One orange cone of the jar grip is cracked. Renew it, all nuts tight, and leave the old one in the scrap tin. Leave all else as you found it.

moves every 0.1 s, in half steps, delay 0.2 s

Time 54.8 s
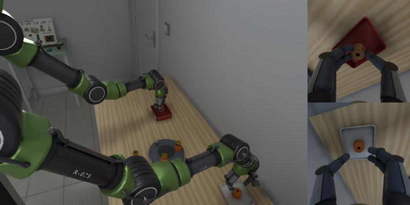C535 R577690373500600500402500481043t500470645i512530646m488529647e483622330 L503693507500600500545500589024t500521645i512480646m488479646e428619439

L498512498
hold
hold
hold
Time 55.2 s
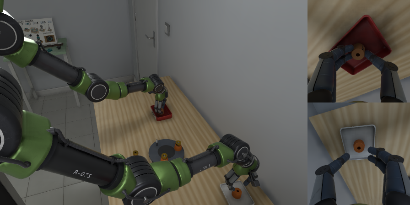C535 R577690373500600500402500481043t500470645i512530646m488529647e483622330 L503699507500600500546500589024t500521645i512480646m488479646e429617440

R499516492 L498498498500498500500t500496499i500504499m500504499
R501532488498500500500 L498498498500496500500t500501500i500501500m500501500
R500542486 L498498498500494500500t500502500i500498500m500498500
R501540492 L498494498500494500500t500502500i500497500m500497500
R500532496 L498474498500494500500t500503500i500496500m500496500
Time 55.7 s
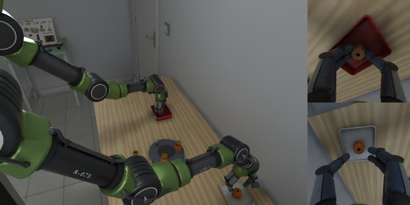C535 R577692372500600500402500481043t500470645i512530646m488529647e483622330 L503699507500600500545500589025t500522645i512480646m488479646e430617441

R498520498 L496450498500494500500t500507500i500492500m500492500
L494434501500494500500t500508500i500492500
R496502498 L488432503500494500500m500494500
L479436510500494500500
